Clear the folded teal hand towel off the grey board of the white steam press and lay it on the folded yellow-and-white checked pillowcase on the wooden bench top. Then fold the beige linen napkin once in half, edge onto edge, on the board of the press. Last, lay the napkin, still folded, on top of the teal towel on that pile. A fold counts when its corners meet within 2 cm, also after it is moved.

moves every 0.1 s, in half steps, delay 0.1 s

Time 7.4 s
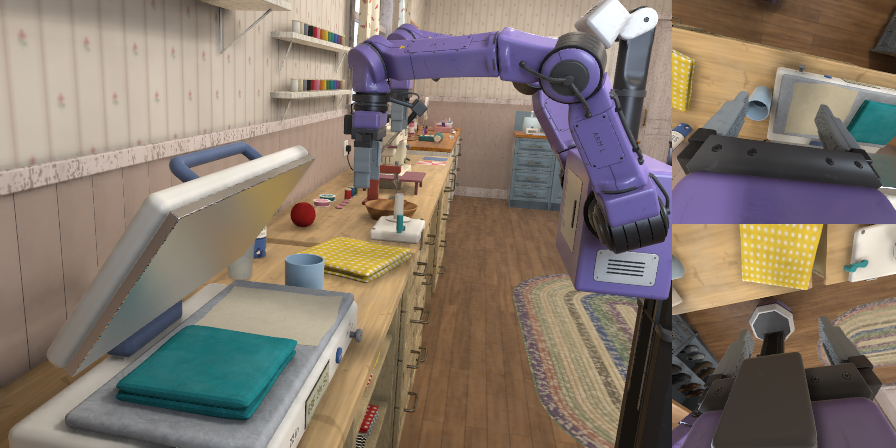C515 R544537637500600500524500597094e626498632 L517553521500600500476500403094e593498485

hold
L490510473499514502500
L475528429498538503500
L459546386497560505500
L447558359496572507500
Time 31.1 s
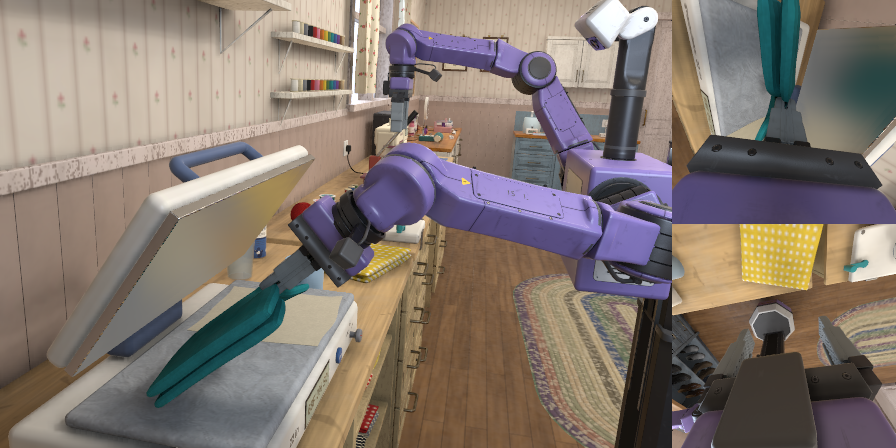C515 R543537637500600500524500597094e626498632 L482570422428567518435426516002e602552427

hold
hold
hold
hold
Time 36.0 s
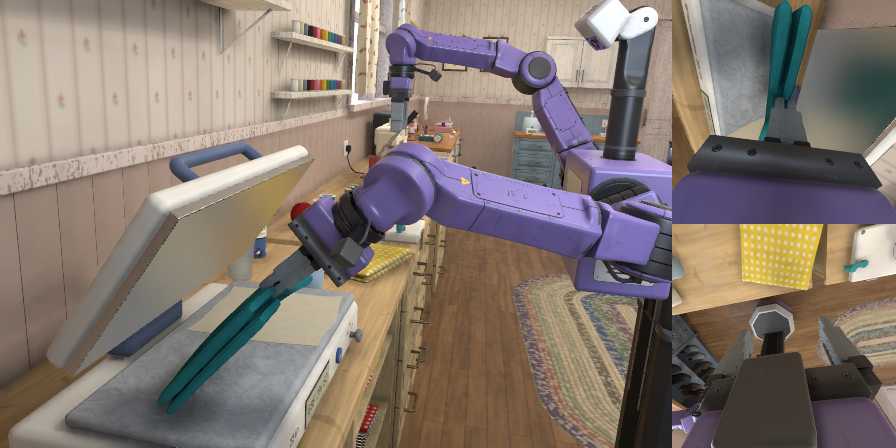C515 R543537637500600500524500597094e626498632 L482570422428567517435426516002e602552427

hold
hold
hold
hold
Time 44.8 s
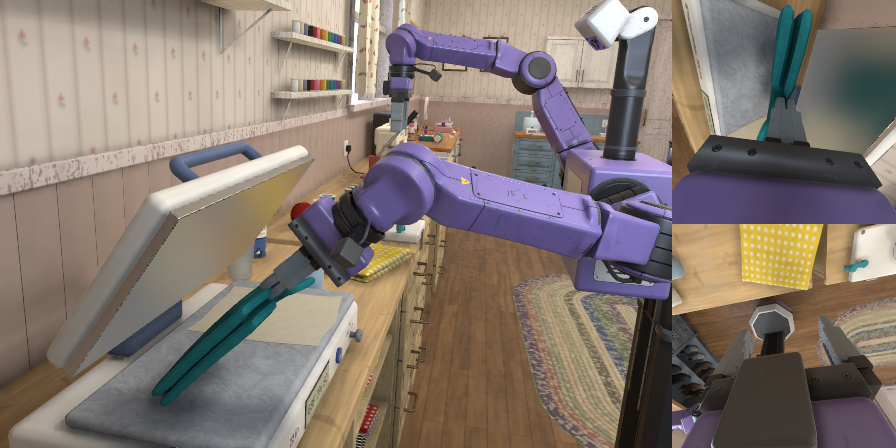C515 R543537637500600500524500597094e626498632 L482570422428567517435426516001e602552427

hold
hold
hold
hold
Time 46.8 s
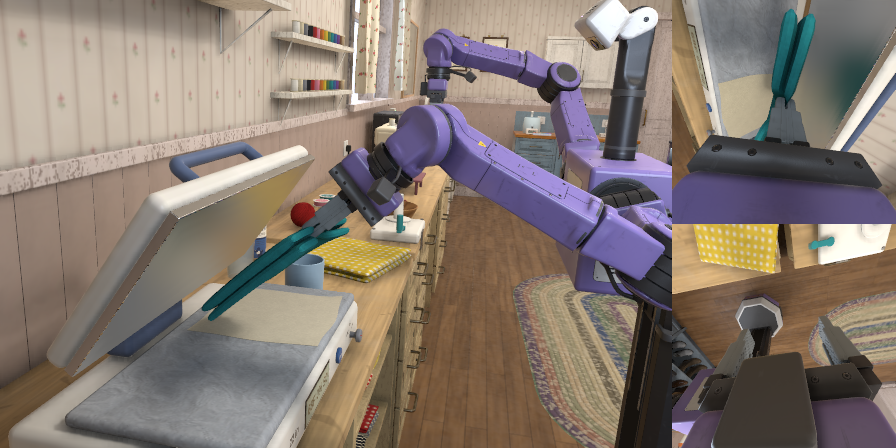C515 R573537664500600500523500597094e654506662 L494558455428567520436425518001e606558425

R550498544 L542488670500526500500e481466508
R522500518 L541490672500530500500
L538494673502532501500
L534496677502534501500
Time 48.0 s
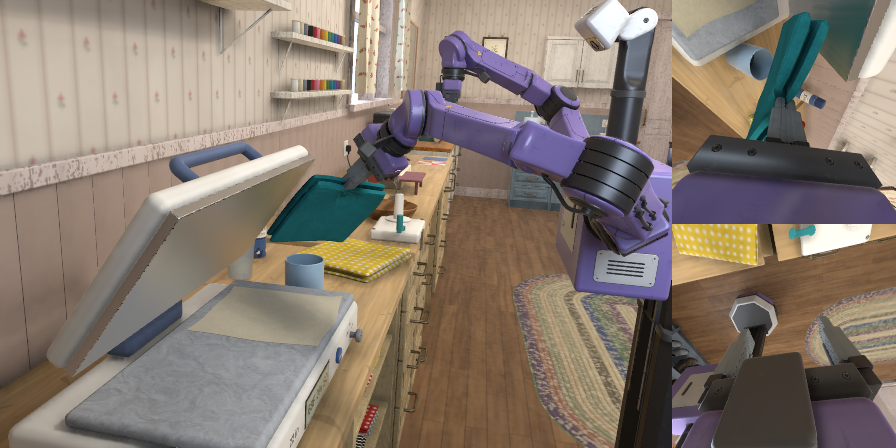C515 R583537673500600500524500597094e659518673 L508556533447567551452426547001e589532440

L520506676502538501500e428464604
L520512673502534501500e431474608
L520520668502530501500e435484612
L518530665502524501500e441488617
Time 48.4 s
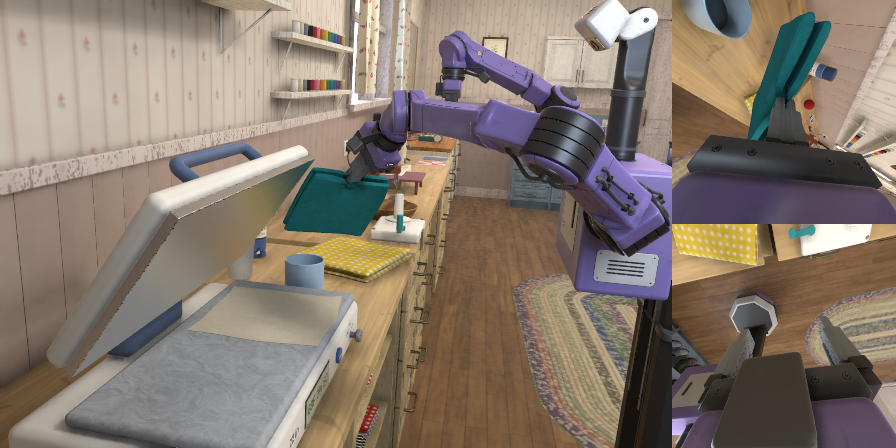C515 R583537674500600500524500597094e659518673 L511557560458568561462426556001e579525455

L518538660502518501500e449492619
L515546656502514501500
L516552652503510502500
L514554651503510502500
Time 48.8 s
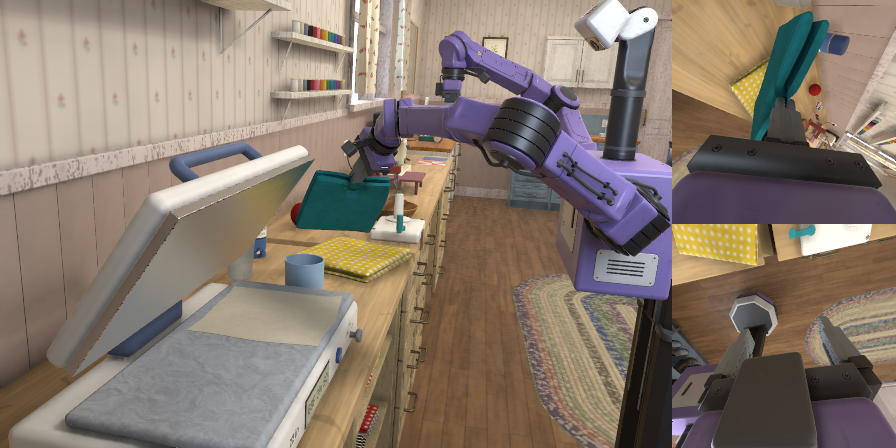C515 R583537674500600500524500597094e659518673 L515563587466568565469427560001e569523478

L514556651503508502500
L514556651502508501500
L514556651501508503500e485542638
L514556646501508503500e490552636
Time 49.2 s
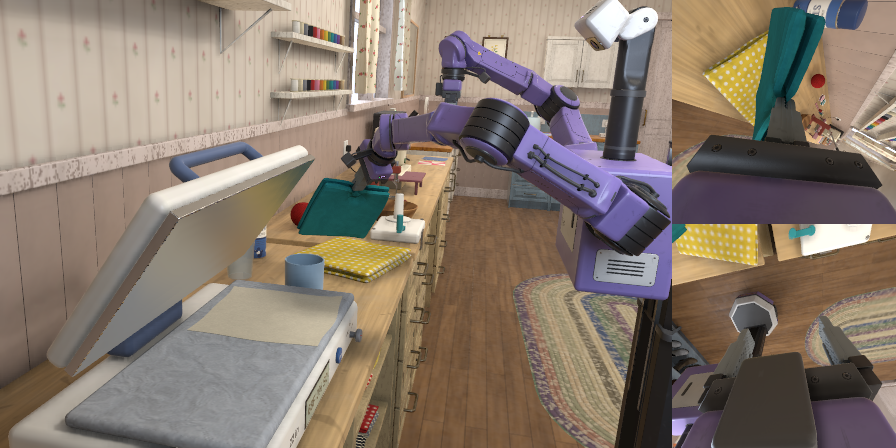C515 R583537673500600500524500597094e659518673 L517572610469568567471426561001e565526498

L513558641502508504500
L512566624503508502500
L511574605503506502500
L510586572
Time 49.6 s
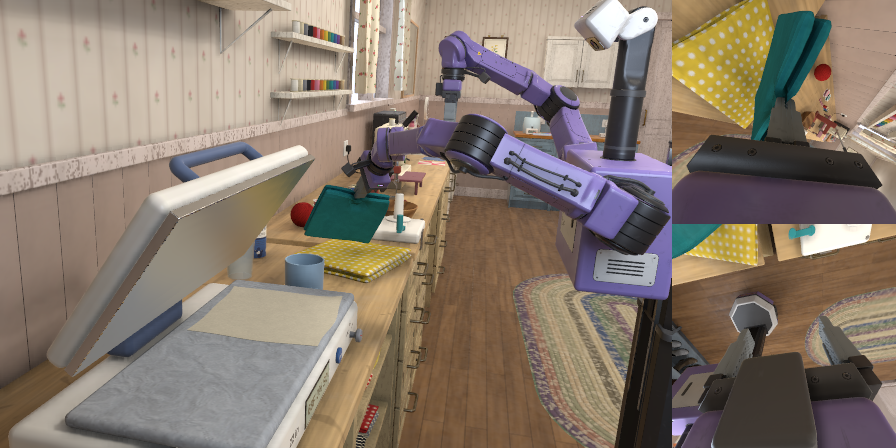C515 R583537674500600500524500597094e659518673 L519581631472568568474426562001e565536517

L508596540
L508604510501502503500
L507610488
L509610477
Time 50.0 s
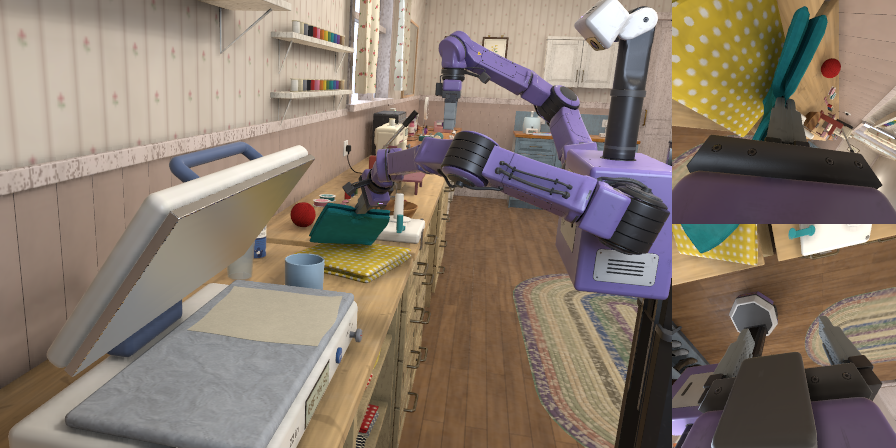C515 R583537674500600500524500597094e659518673 L521594637473567569475426562001e566541522

L510606471e489526491
L509598473e492522493
L508588475501500498540
L504554489501500498540
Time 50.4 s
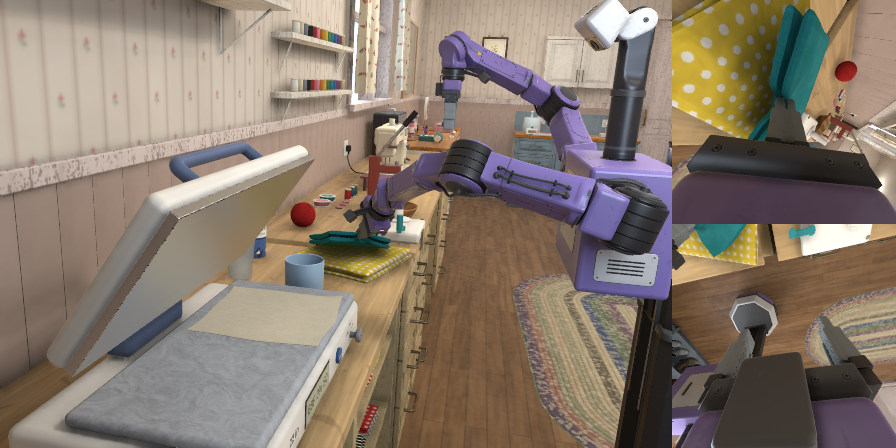C515 R583537674500600500524500597094e659518673 L522610634473567569476426562001e564545522

L497518505500500500528
L496494514
hold
hold
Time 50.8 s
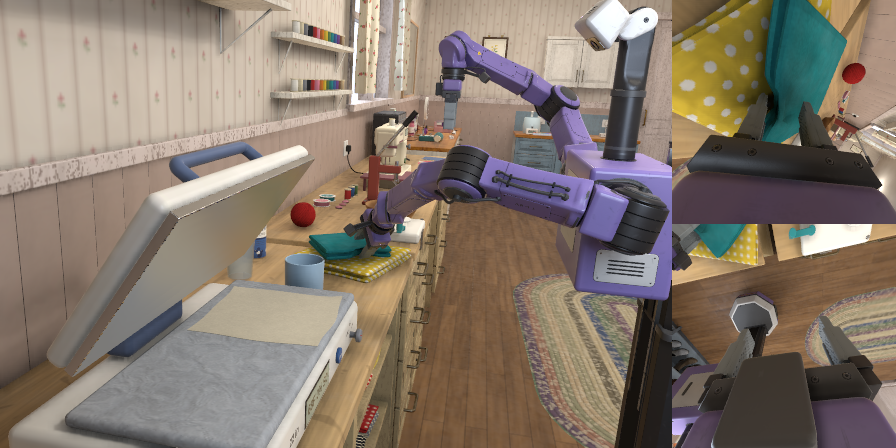C515 R583537673500600500524500597094e659518673 L522616633473567569476426562045e564547522

L499496502
hold
hold
hold
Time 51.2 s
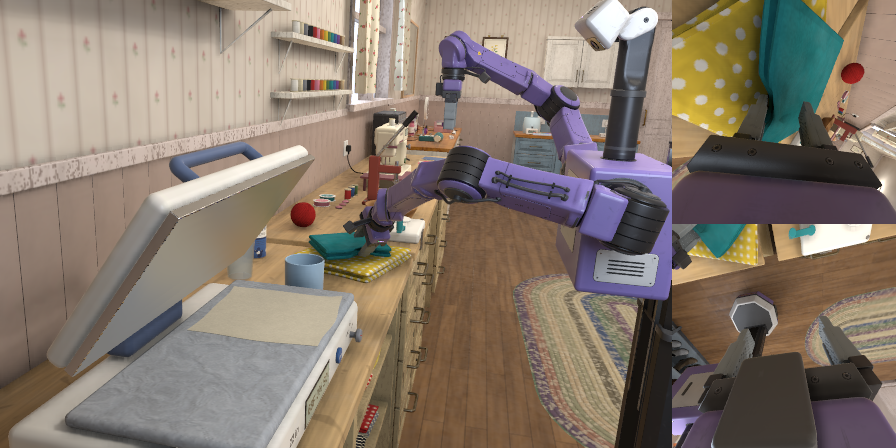C515 R583537674500600500524500597094e659518673 L522615634473567569476426562045e564547523

hold
hold
hold
hold
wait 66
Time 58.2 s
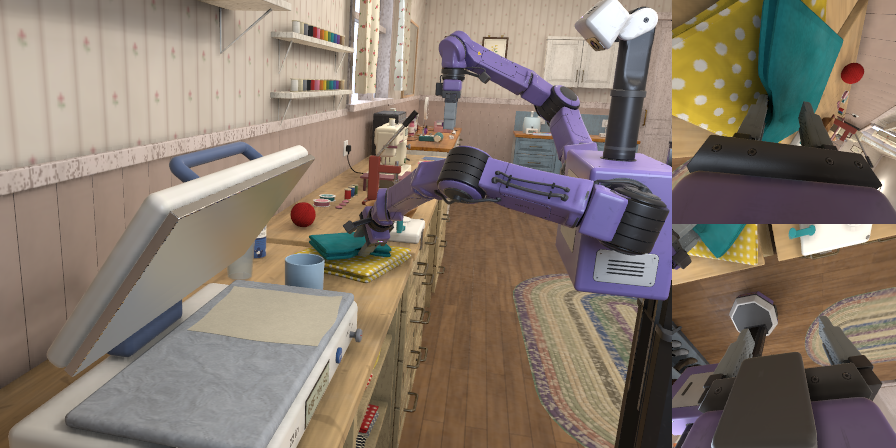C515 R583537674500600500524500597094e659518673 L522615634473567569476426562045e564547523

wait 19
L510494471500500500503
L521486445498500499505
L530468420497500498500
R501498498 L531454409493500496500
L525440401492504490500
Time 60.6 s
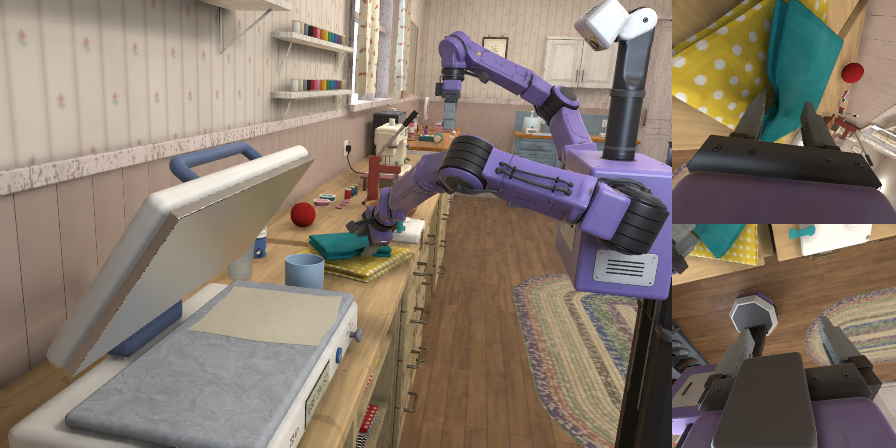C515 R583537674500600500524500597094e659518673 L524613629473567569476426563050e564540519

L517434391493508489500
L507434376498516485500
L500440357504522481503
L492452339512526479500
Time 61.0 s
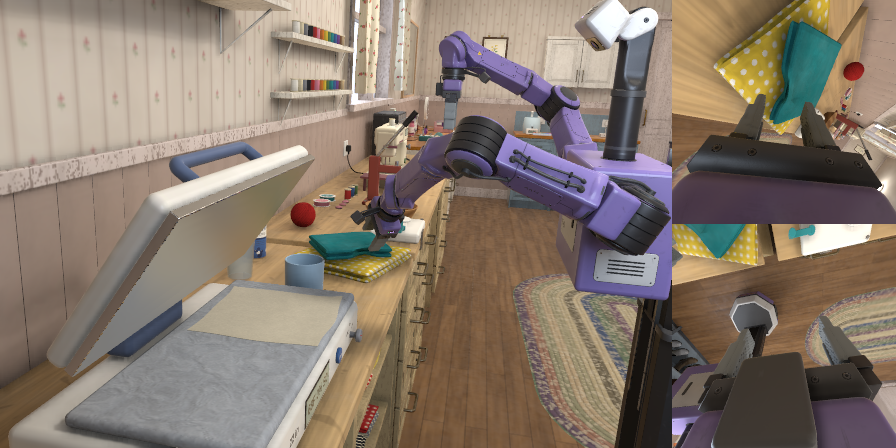C515 R584537674500600500524500597094e659518673 L527603611479571568474429566050e562534495

L489462325518530478500
L484470317522530478500e524610309
L483472315521526480500e542602329
L479476317515514483500
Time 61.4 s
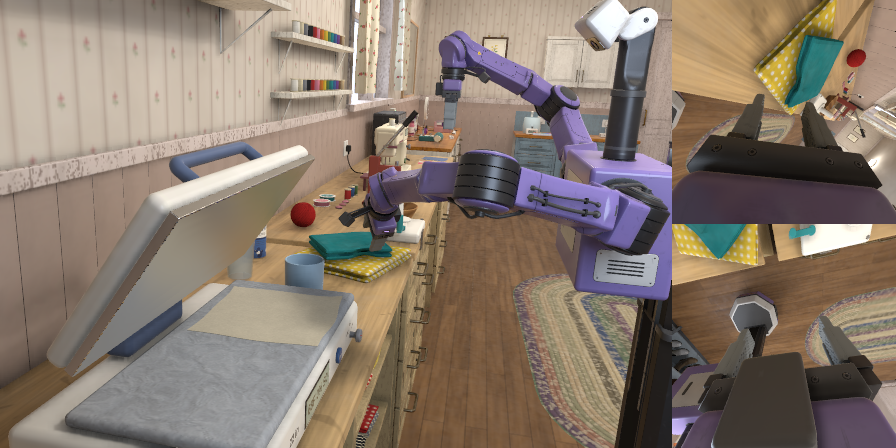C515 R583537673500600500524500597094e659518673 L526597585497566575475427563053e563549466

L479478322505498484503
L478484331489474487500
L478490339475452487500
L477492348461434491500
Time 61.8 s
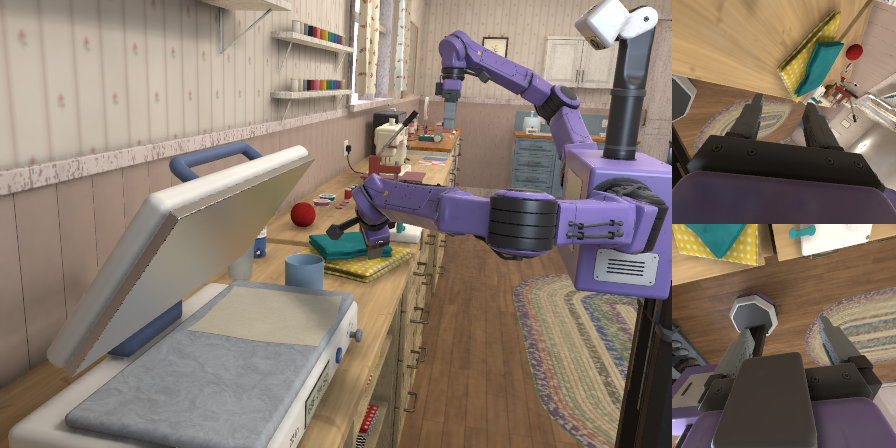C515 R583537673500600500524500597094e659518673 L522594559500564577468427561056e574551448

L476494350453420493500e568464438
L475496352448412494500e559466452
L475498352447410496500
L470504356451412496500
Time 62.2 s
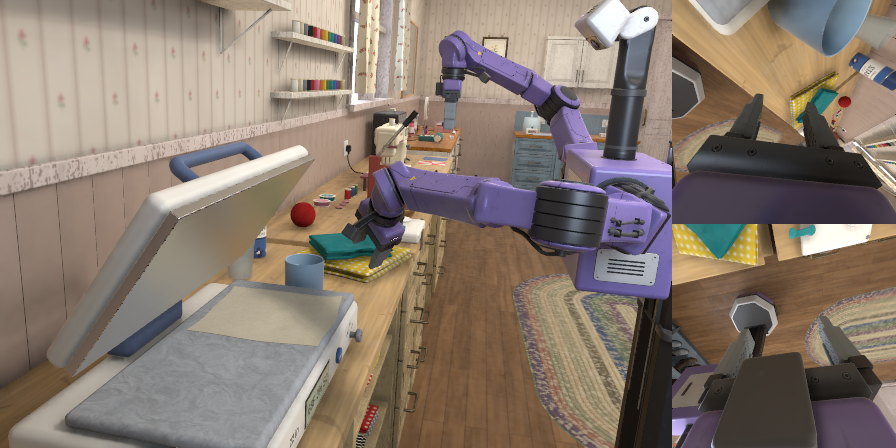C515 R584537674500600500524500597094e659518673 L520593540480578559445441559056e582547441

L469510362458418496500
L463524372467426497500
L458538384476436497500
L452552394485444498500
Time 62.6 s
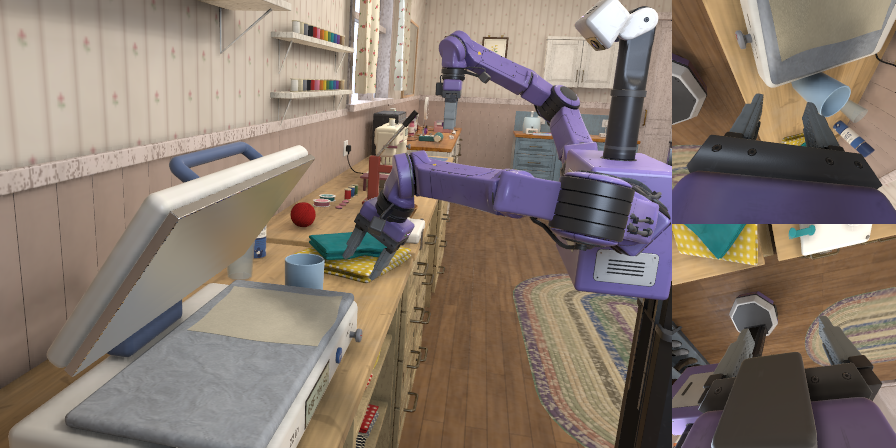C515 R584537674500600500524500597094e659518673 L515595517462589524420455539056e587544437

L452558406491452499500
L464548432496466500500
hold
L491512483
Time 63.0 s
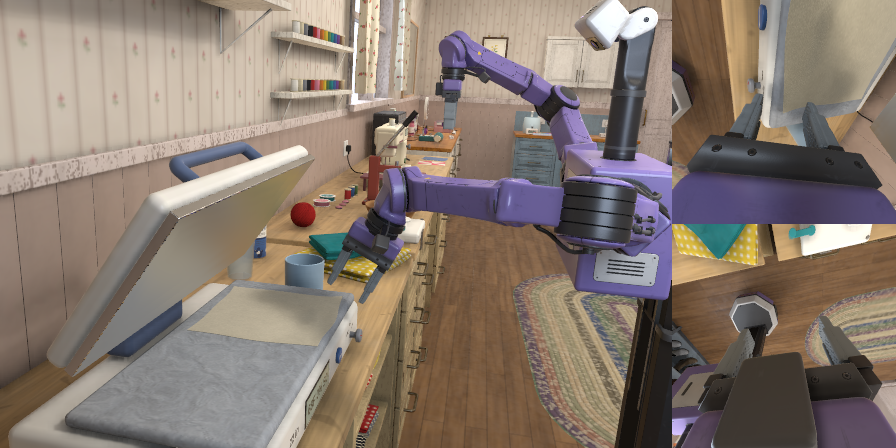C515 R583537673500600500524500597094e659518673 L509602504459591511412457523056e588545436

hold
hold
hold
L498516499
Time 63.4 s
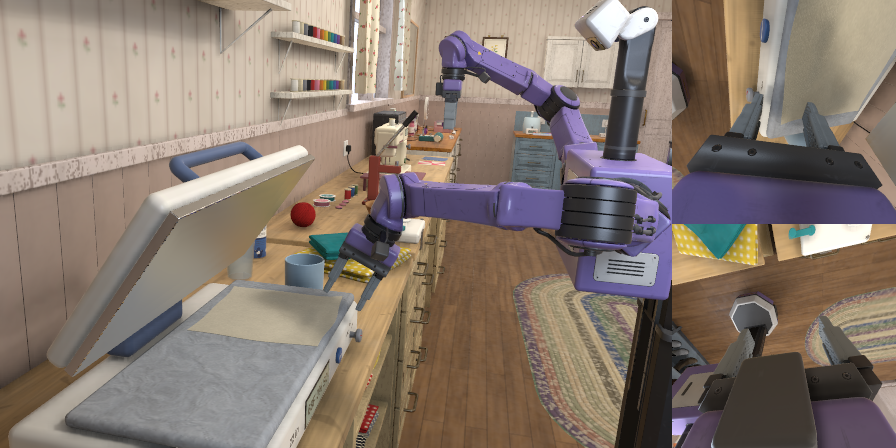C515 R583537674500600500524500597094e659518673 L508604502458591509412457520056e588545436

L497530501500498500500
L497542501
L497546501e491514504
L498534499500498500500
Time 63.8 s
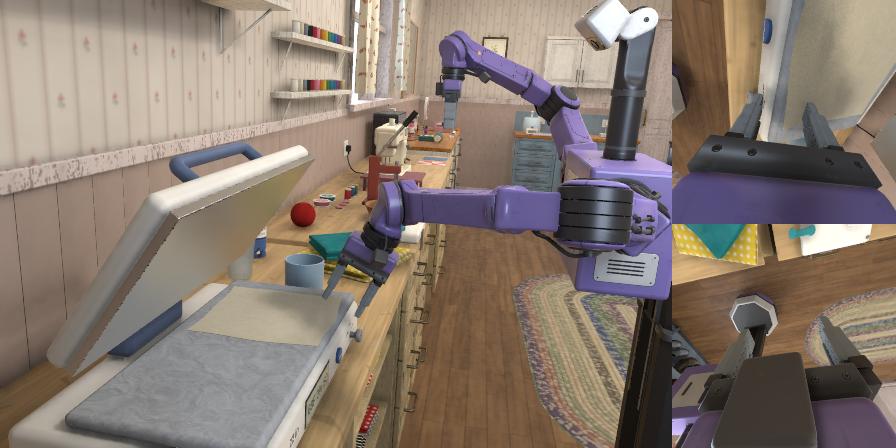C515 R583537674500600500524500597094e659518673 L507608502459591509411458519056e587546437

hold
hold
hold
hold
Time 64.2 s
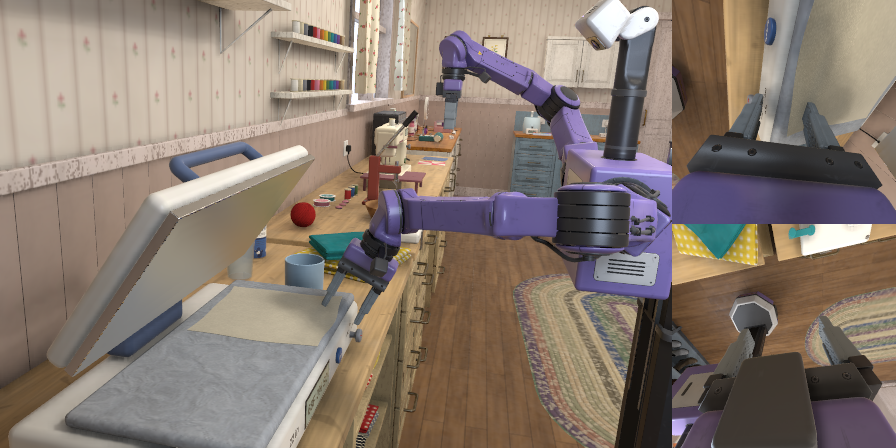C515 R584537674500600500524500597094e659518673 L507610502458590509412457518057e586547437

L507506497501500505500
L513506494503500511496
L519506492503500518500
L523506493505500519494
L522504495505500522500
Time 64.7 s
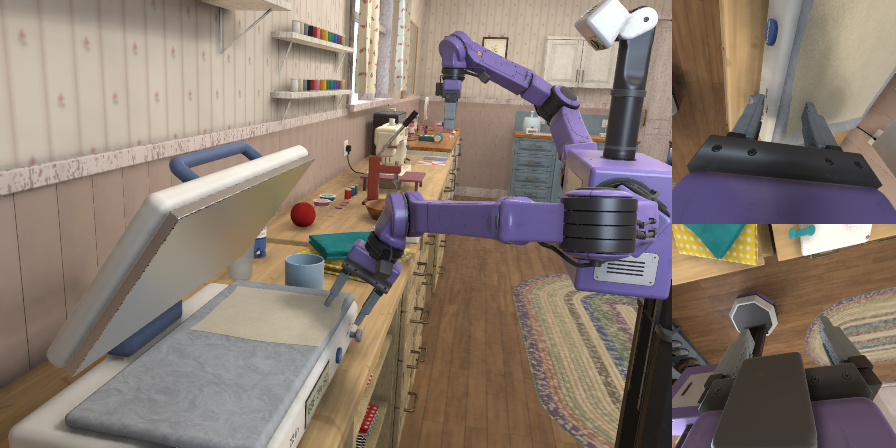C515 R584537674500600500524500597094e659518673 L509610502452587510415451518049e591550433

L518502497505500522495
L511498497504500524500
L505496499505500522484
L498488499504500521500
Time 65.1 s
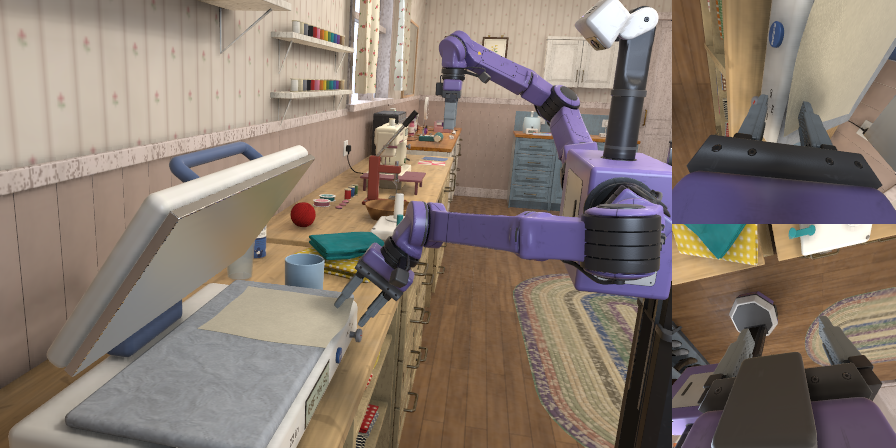C515 R584537674500600500524500597094e659518673 L511610501441580512422440516031e596554430

L496490500502500515485
L493480500
L496480500502500504492
L497478501502500501493
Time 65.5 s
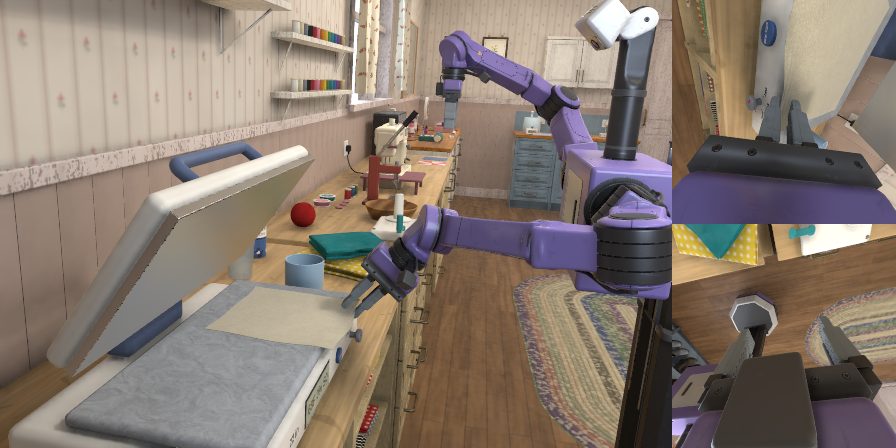C515 R584537674500600500524500597094e659518673 L510607501434574513427433515006e598556429

L500488500500500500495
hold
hold
hold
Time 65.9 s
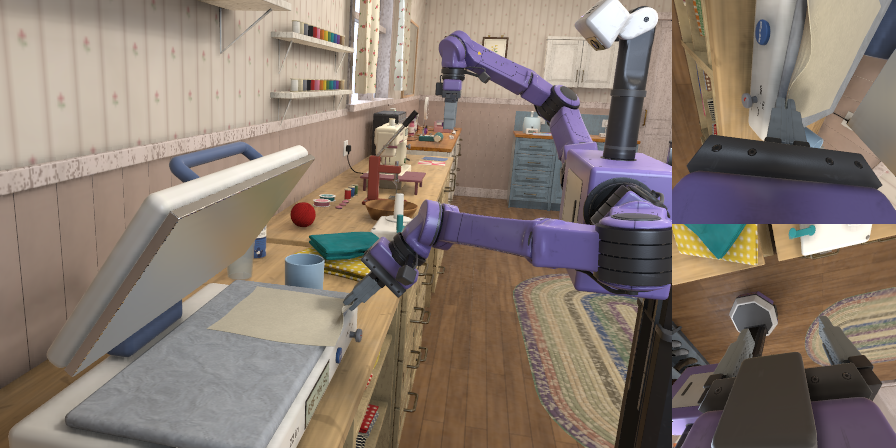C515 R583537673500600500524500597094e659518673 L510606501434574513427433515001e598556428

hold
hold
L500500500500500496500
L498494499496500479500
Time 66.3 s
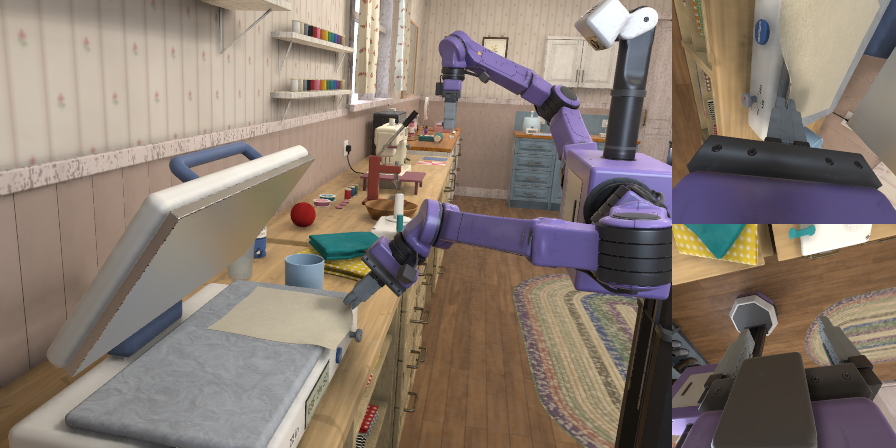C515 R583537674500600500524500597094e659518673 L510606501434574513427433515001e598555428

L498484499491500457500
L493476500487500441500
L485470505486500431500
L470466510487500436500
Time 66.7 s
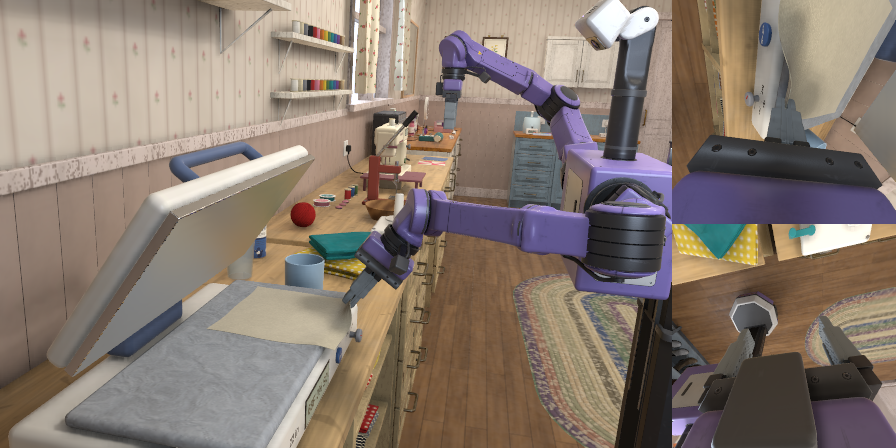C515 R584537673500600500524500597094e659518673 L510604501447584511418446517001e593551431

L458462515491500445500
L443462517494500464500e429452583
L432466520e439474573
L419472521501500503500e455490555
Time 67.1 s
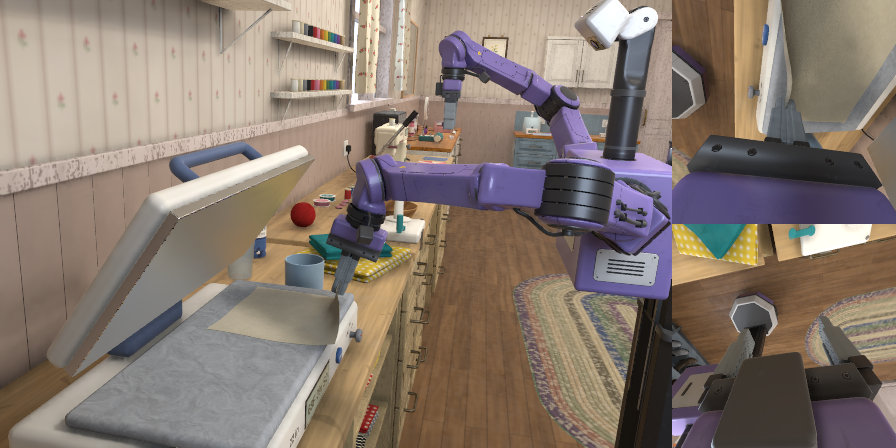C515 R583537674500600500524500597094e659518673 L504599502474597505405474519001e581540444

L415478521505500519500
L432484515505500522500
hold
hold
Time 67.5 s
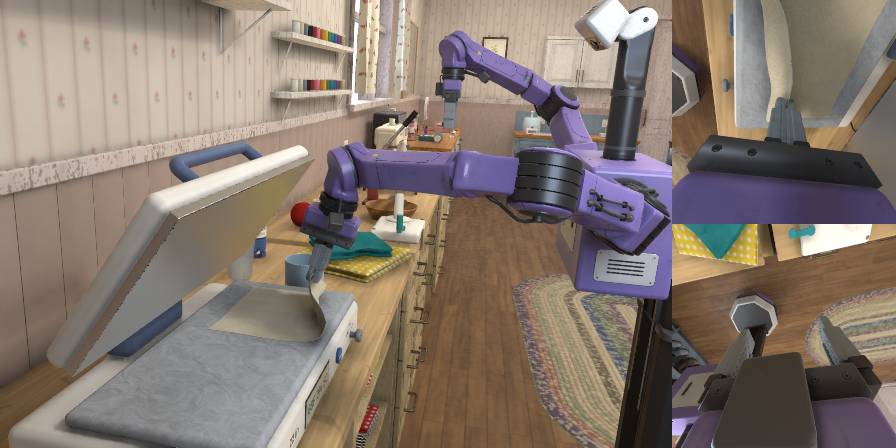C515 R583537674500600500524500597094e659518673 L491595505471595506407470519001e575538452

hold
hold
hold
hold
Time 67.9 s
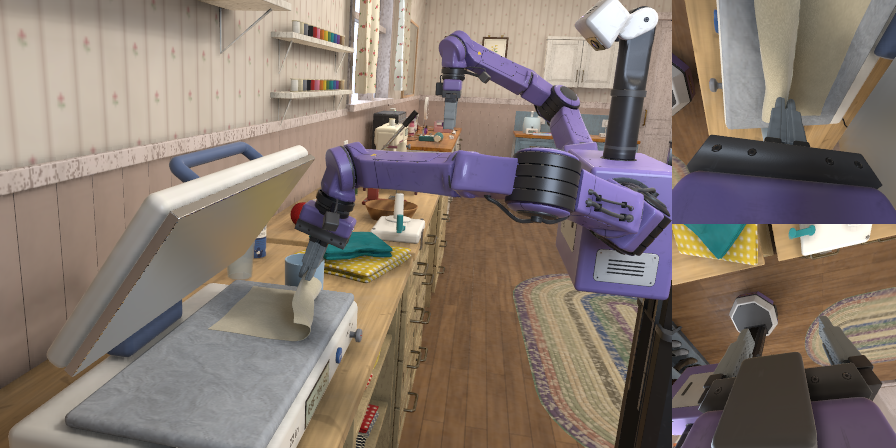C515 R583537674500600500524500597094e659518673 L490595505468595507407468519001e575538451

hold
hold
hold
hold
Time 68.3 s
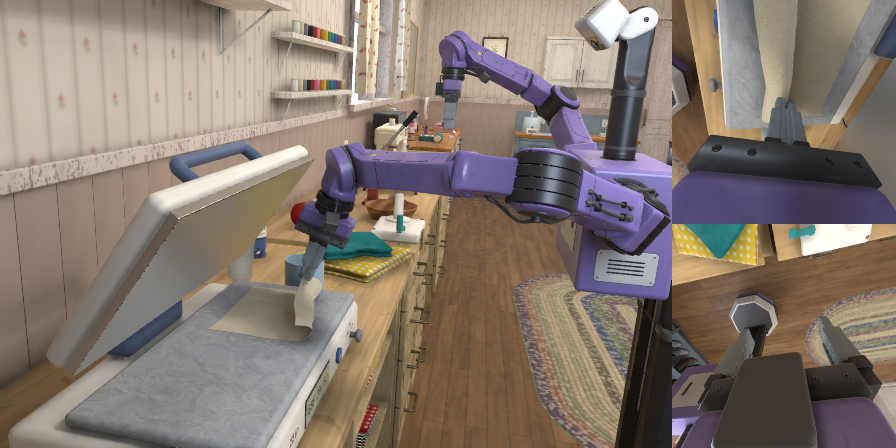C515 R583537674500600500524500597094e659518673 L490595505468595507407468519001e575538451

hold
hold
hold
hold
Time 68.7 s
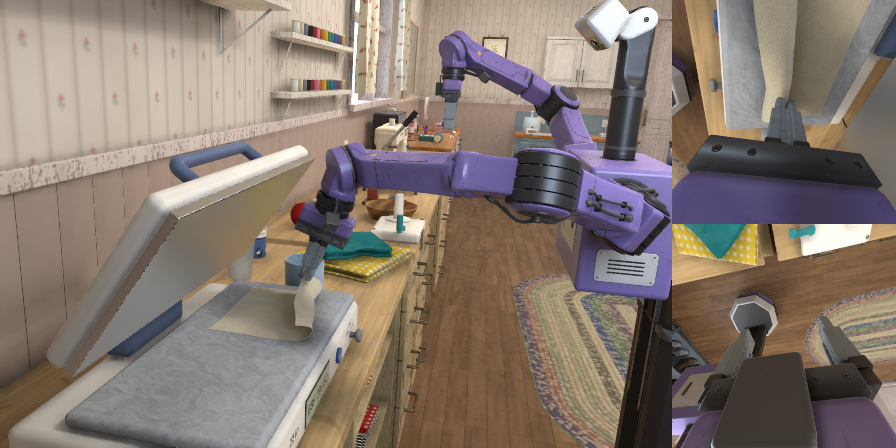C515 R583537674500600500524500597094e659518673 L490595505468595507407468519001e575538451

hold
L473504510502500515500
L445510521506502532500
L422516528509502543500
L416520531510502546500
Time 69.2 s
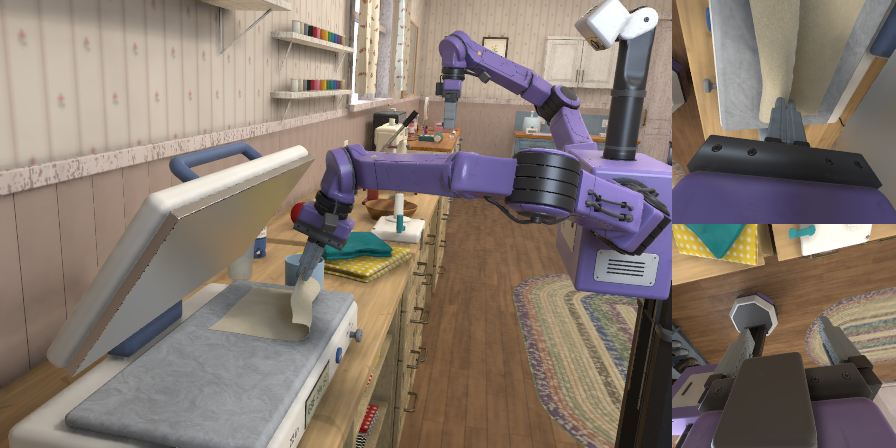C515 R584537674500600500524500597094e659518673 L488595506464593507409463519001e574539452

L420524529509502543500
L427528528510502538500
L433532525506502532500e480528518
L442534523506502525500
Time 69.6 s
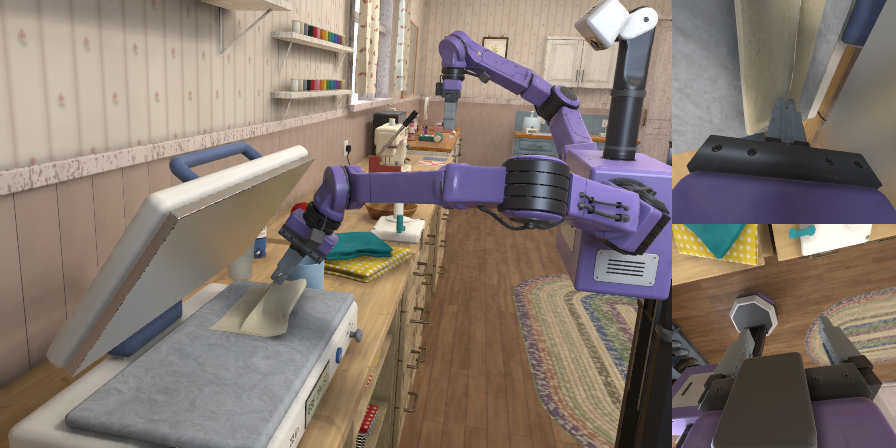C515 R583537674500600500524500597094e659518673 L474599511443581512421441517001e571542454

L458528515
hold
L491506504
hold
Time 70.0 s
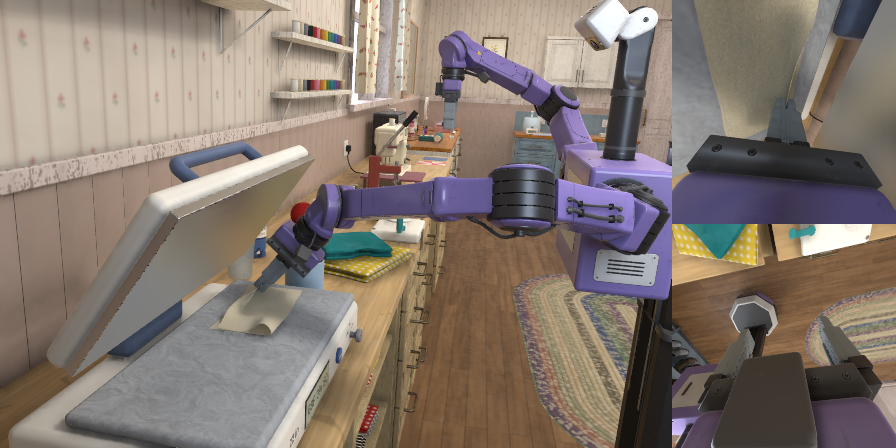C515 R583537674500600500524500597094e659518673 L468604513436576514426435517001e569545457

hold
hold
L497498501500500500510
L495496501500500500516
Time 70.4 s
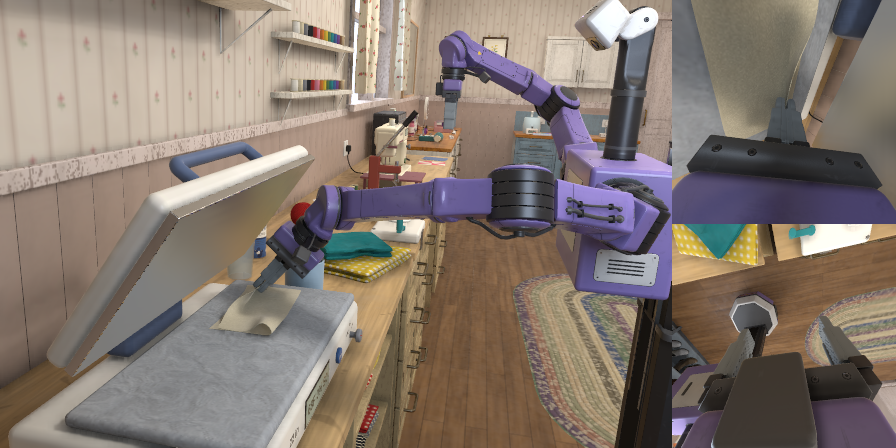C515 R583537674500600500524500597094e659518673 L468603513436576514426435517001e569545457

L495494501
L497490501500500500503
L512476496
L526460483
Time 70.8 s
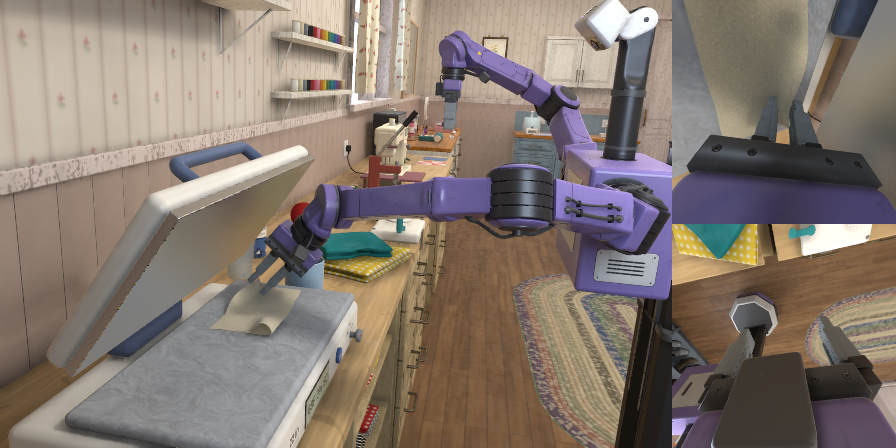C515 R583537674500600500524500597094e659518673 L467603514436576514426435517020e569545457

L537448462499498495500
L536446436497496489500
L530454411496496484500
L521468391496496479500
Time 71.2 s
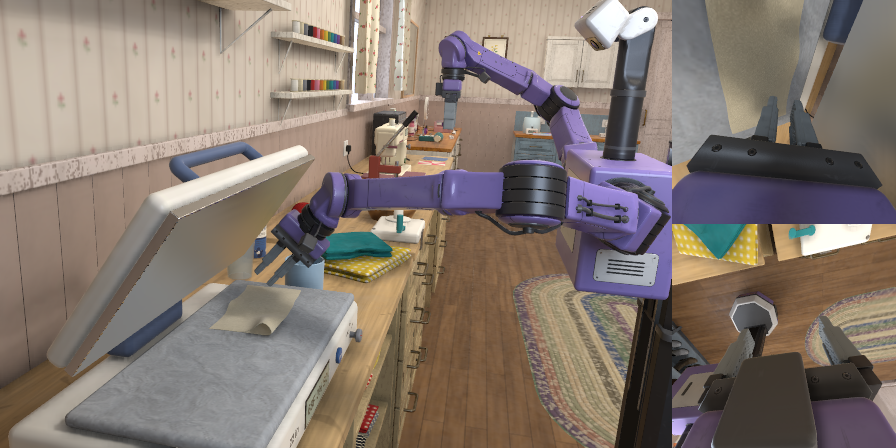C515 R583537674500600500524500597094e659518673 L471596509437577513425436516020e572543452

L515484378496496479500e533512457
L509500372496496479500
L505518379496498484500
L500532395498498487500
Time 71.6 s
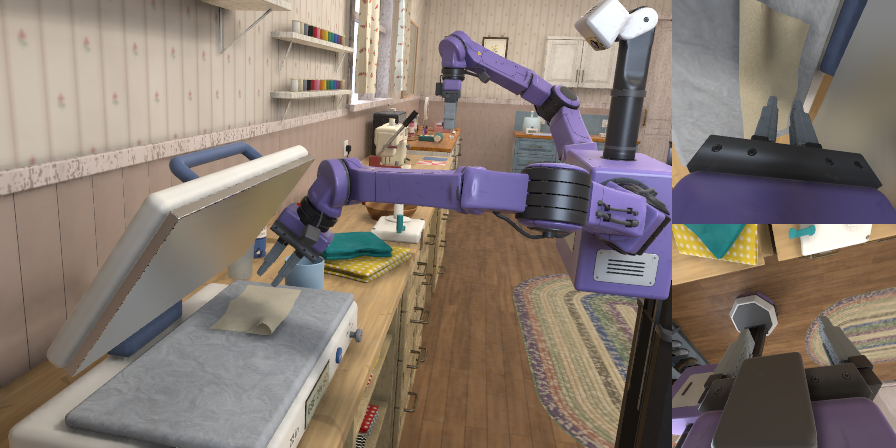C515 R583537674500600500524500597094e659518673 L474592493445583511419444516020e578543446

L495542420498500492500
L488548442499500495500
L483554466
L480552483
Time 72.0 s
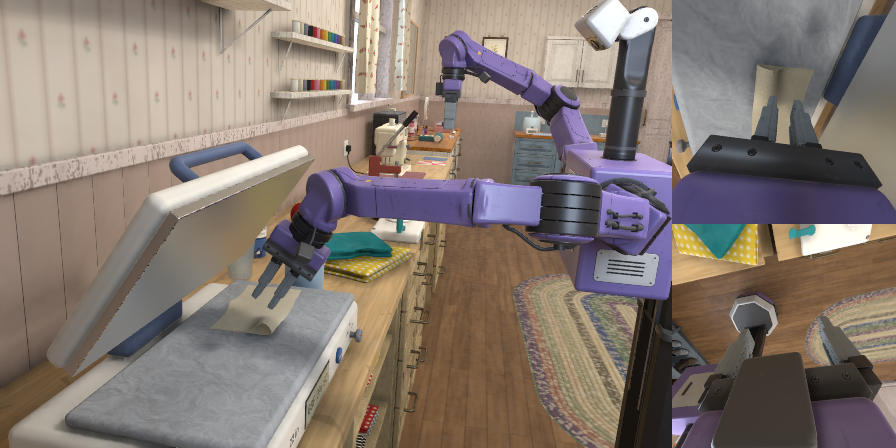C515 R583537673500600500524500597094e659518673 L473599478450586509415449516020e579546443

L483540497
hold
hold
L500502500
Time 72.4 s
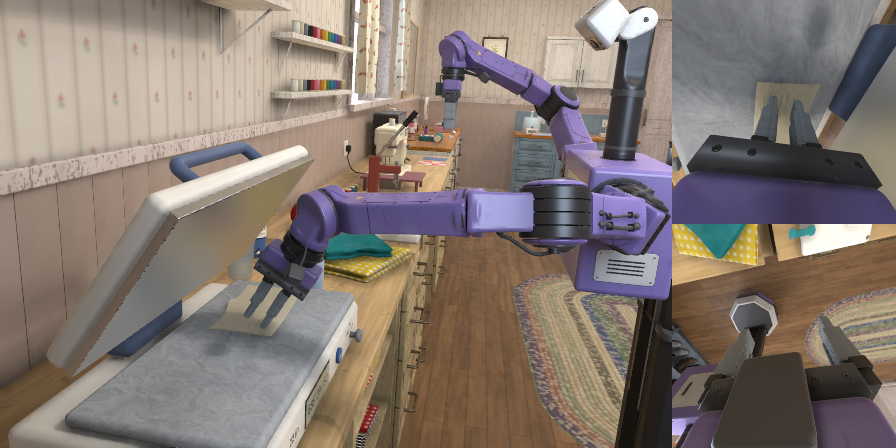C515 R583537674500600500524500597094e659518673 L471605477451587509415450516020e577548445

hold
hold
hold
L505476510505494499500
L512454523513484498510
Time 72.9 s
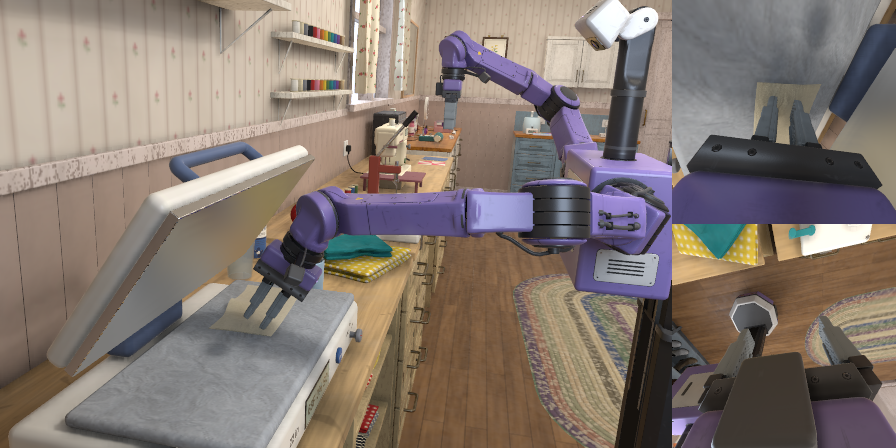C515 R584537674500600500524500597094e659518673 L471605477450586509415450516020e577548445

L521442543523470497500
L530448558533456499508e514488488
L540466573544442496500e518490485
L542480581553430497507e519494484
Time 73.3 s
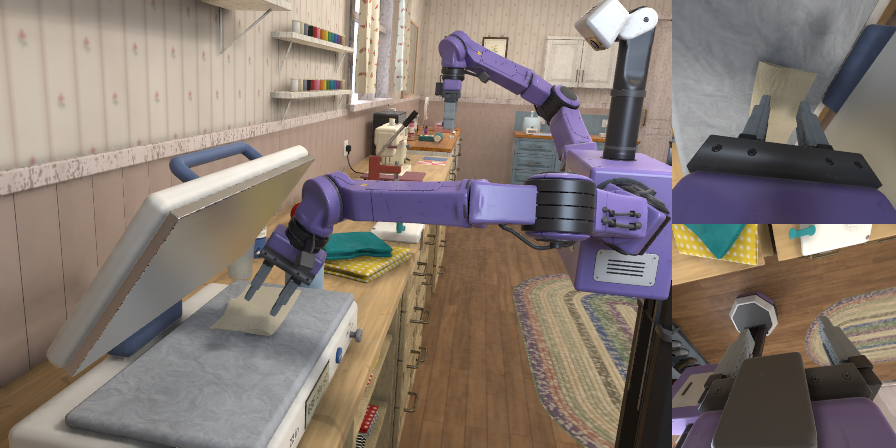C515 R583537673500600500524500597094e659518673 L473598481450586511414450502038e579545444

L538490588559424496500
L527496591561420495503
L511502593563418496500
L494504595563418496503
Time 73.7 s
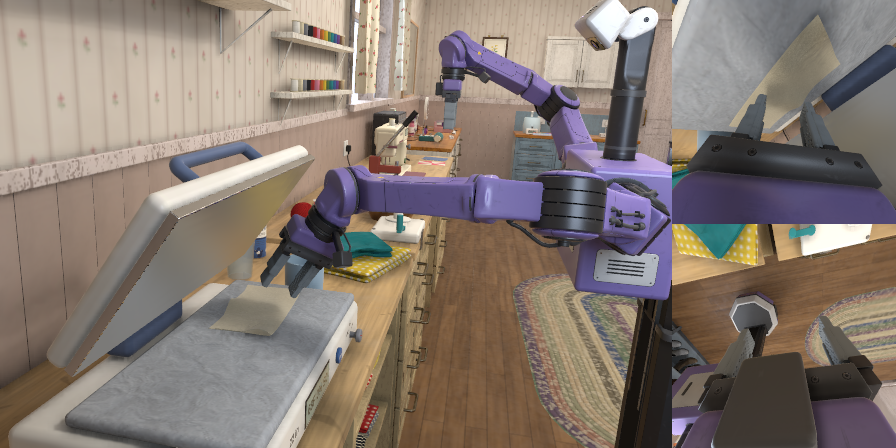C515 R583537673500600500524500597094e659518673 L479595496445582516423459451048e580543443

L481508594563418496500
L471508595563418496500e458486554
L465508593563418496500
L464508590560422497500
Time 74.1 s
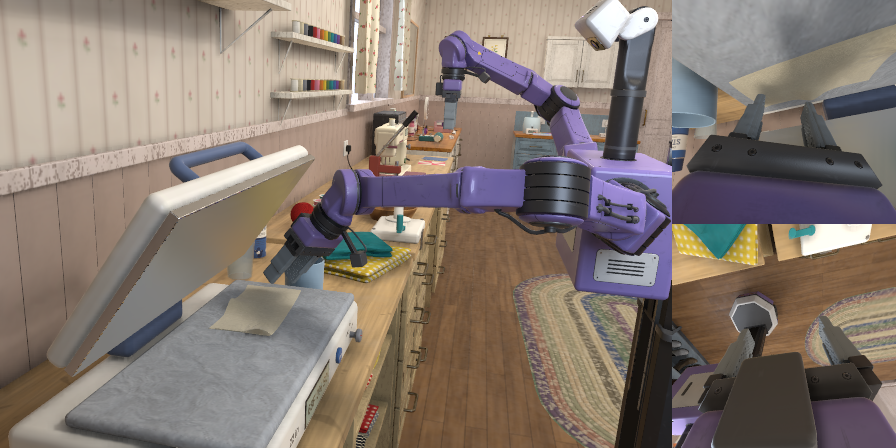C515 R583537674500600500524500597094e659518673 L477596508440578517448479417051e576540449

L473506568546442497500
L485504540529466499503
hold
hold
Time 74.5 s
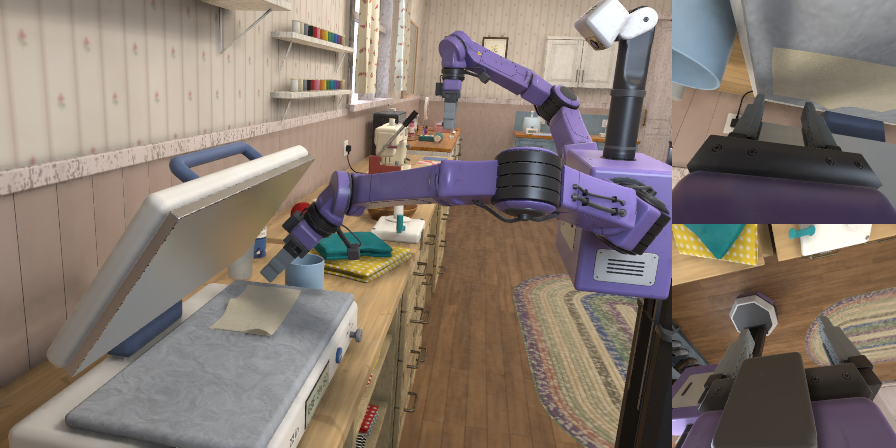C515 R583537674500600500524500597094e659518673 L473597520436575516479503402054e570539457

hold
L500500500
hold
hold
